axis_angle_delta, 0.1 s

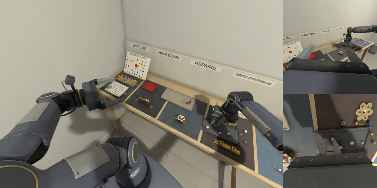R 572 -24 39, -1 0 -100, 31 -95 -1, 19. L 183 366 321, 95 -30 -11, -32 -94 -12, 110. Base. Camera 27 58 645, 48 49 -73, 71 -70 0

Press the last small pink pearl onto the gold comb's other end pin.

right position: 0.3 -0.2 -0.2; rotation: -0.02 0.35 -0.94 7.6
left position: 0.0 0.0 0.0
base: 0.0 0.0 0.0
